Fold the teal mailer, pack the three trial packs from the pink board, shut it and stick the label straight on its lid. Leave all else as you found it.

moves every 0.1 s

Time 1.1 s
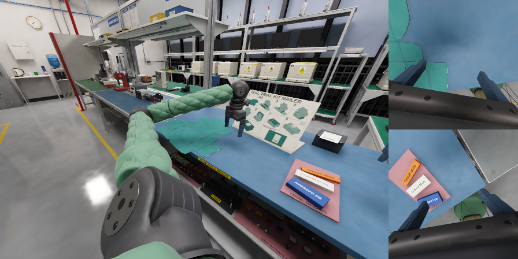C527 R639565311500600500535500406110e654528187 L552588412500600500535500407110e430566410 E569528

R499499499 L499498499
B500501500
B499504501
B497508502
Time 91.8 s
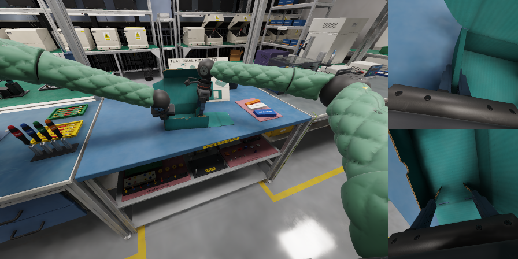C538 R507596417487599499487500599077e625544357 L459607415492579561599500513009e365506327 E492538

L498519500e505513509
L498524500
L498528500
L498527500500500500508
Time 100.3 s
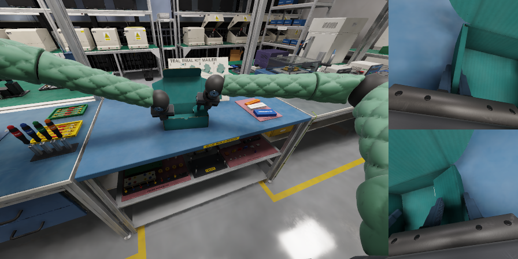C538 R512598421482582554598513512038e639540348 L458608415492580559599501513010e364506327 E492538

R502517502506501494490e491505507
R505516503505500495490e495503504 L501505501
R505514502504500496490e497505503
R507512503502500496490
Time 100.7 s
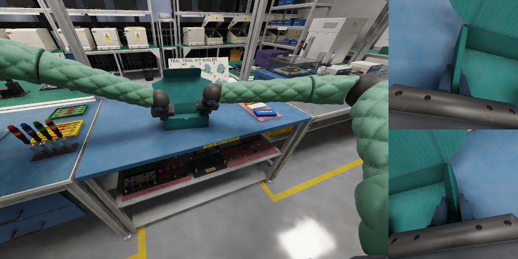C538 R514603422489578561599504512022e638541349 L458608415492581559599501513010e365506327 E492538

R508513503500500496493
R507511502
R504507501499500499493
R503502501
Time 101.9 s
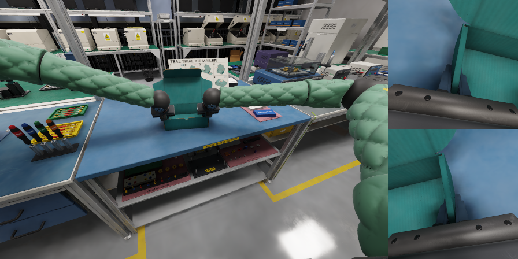C538 R515609423492580559599500513010e637544351 L459609416492580559599500513010e365506328 E492538

R501521503
R501512503e500508501
R501504503e501505500
R501502504e500503500
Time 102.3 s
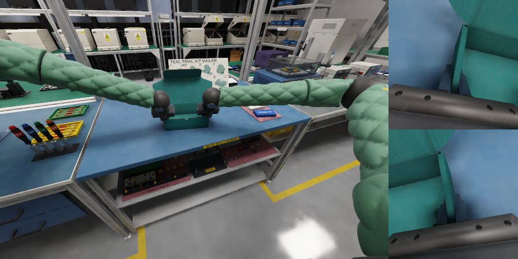C538 R516610422493582557599500513010e637543351 L459609415492580559599501513010e365506328 E492538

Re501507500
hold
R501503503
R501502503505500501520 L500504501503500500521
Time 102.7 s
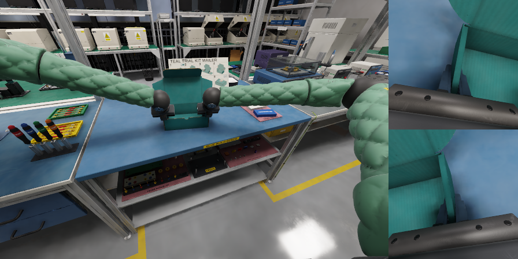C538 R516609422492581558599500513010e637543350 L459608415492580559599500513010e365506327 E492538

R501496503 L501498501
R502487500503500501500 L502489500502501500500
R504470489498500502500e507488494 L502474491499501497500e494490491
R507452476492499503530e512479488 L500459479494501494500e487482481
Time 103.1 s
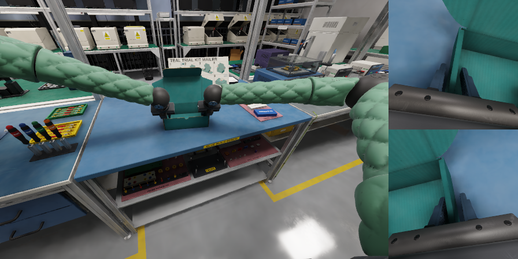C538 R516604420491581558599502512030e639540346 L459604413494581558599499512031e364503323 E492538

R516447474489496500500e516478484 L495453474490501492500
R527453482488492496500e518482482 L487458478487501491500
R540464496488486491500e519486481 L475467488483502489500
R550471507489481488500e520490480 L464473496480503487500
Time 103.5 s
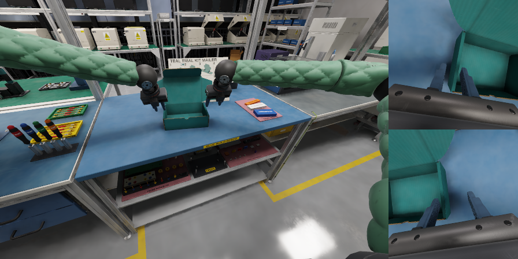C538 R525586413489589545598501520060e648531339 L456588406503589546599491511031e353498312 E492538

R552481514492477489500e520500481 L458477499479504486500
R552487519495475493500e522507480 L460478499480504486500
R554493523497472497500e522513480 L474484499487502490500
R554498525498471499500e519513482 L491493499
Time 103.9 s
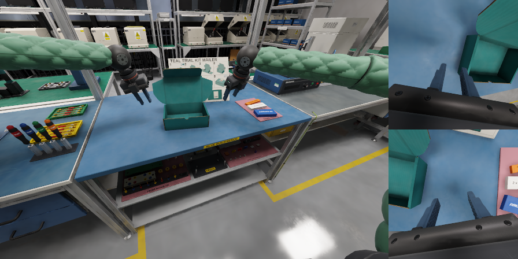C538 R550579421487594531582493557060e659533328 L440578405524596518596474512031e341506304 E492538

R555501526498470500500
R554500526499469501500 L500500499
R553500526499469501500
R552500526499469501500e500510502
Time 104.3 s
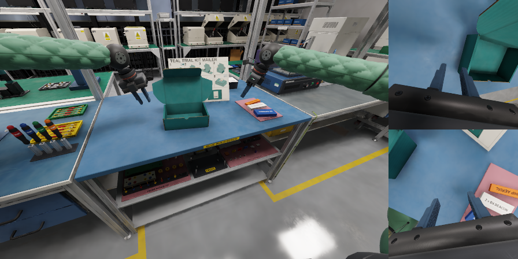C538 R573579432474594519549496587060e665539322 L439578405524596517596474512031e340507304 E492538

R552500526499469500500e495506507
R552500525499470500500e490505513
R553500524499469500500e485506519
R553500525499469501500e480505524
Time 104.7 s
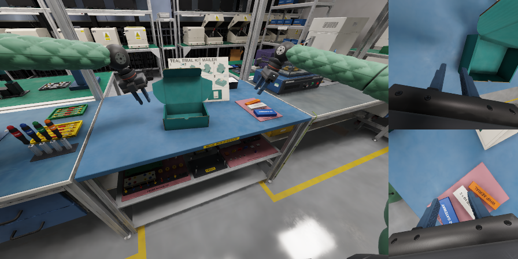C538 R595580443467594504506498600060e663541325 L439578405524596517596474512031e340507303 E492538

R555499525499469501500e474502531
R549499523499472500500
R530499513500482499500
R510499503
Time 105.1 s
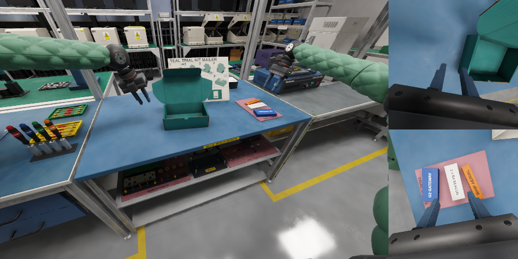C538 R615581452466594489468500595060e655541333 L439578405524596517596474512031e340507303 E492538

hold
hold
hold
hold
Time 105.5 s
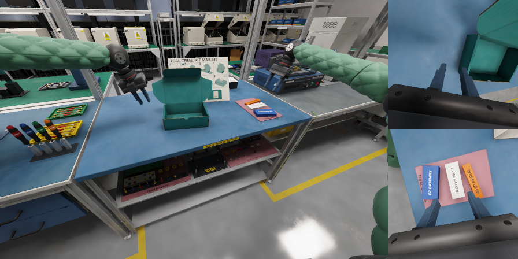C538 R616580452467594489467499595060e655541333 L439578405524596517596474512031e340507303 E492538

L499500499
R499498500 L497500499
R499497500500500500500 L497500499
hold
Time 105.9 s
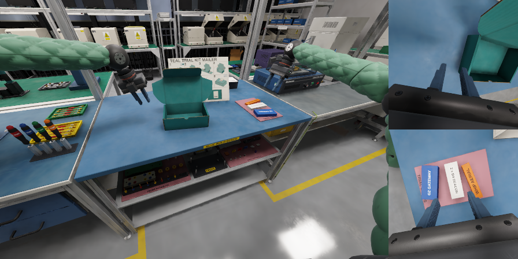C538 R616580453467594489467500595060e655541334 L438579405524596517596474512031e339507303 E492538

hold
hold
R498509483500505500511
R496520468500510500500
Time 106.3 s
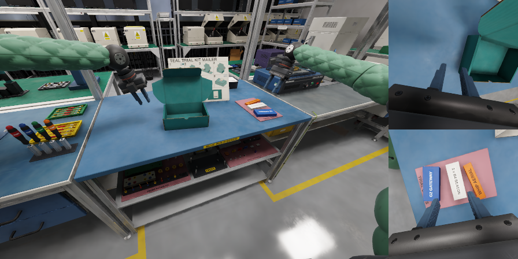C538 R615582451467594490470500595060e657542331 L438579405524596517596474512031e340507303 E492538

R497524460500512500500e528514470
R496523461500512500500e524510472
R496524461500512500500e523509470
R496524463499512500500
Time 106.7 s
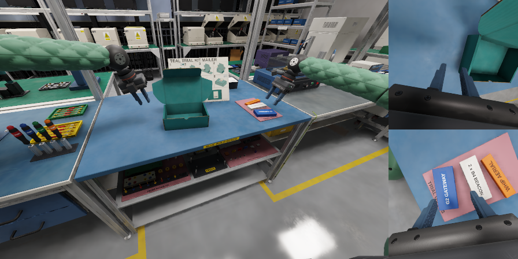C538 R614594433467594497489499599071e670546316 L438579405524596517596474512031e339507303 E492538

R497514476
hold
R499498498500501501500
R499498499
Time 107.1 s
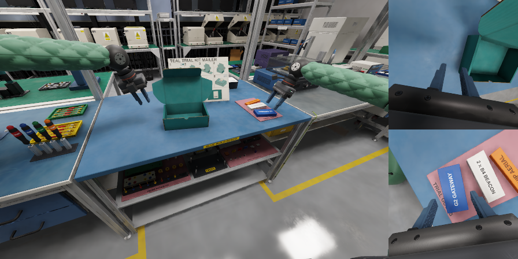C538 R613597429466594498494500600071e673548310 L438579405524596517596474512031e339507303 E492538

R499498499500500500500
R498500499
R495510498
R492520498
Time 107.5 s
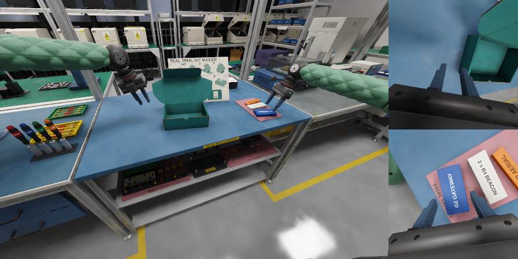C538 R612600429466594498494500600071e674548310 L438579405524596517596474512031e339507303 E492538

R491522498
R493518499
R494514498
R495511498
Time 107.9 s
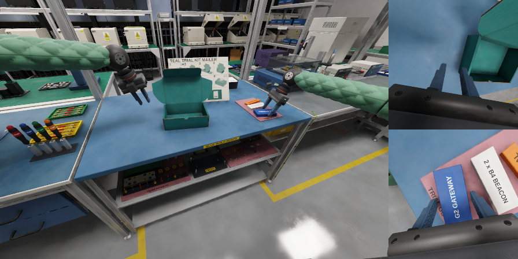C538 R610608429466594497494501600071e673551311 L438579405524596517596474512031e339507303 E492538

R496505499
R498501499
hold
R500498499501500500475
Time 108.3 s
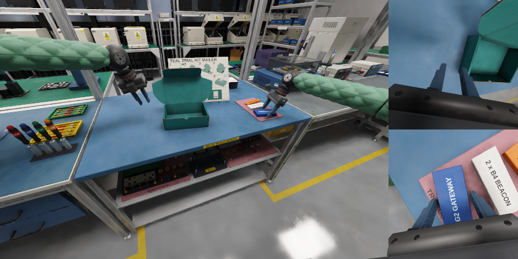C538 R609610429466594498494500600071e673552311 L438579405524596517596474512031e339507303 E492538

hold
hold
hold
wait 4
R500497498
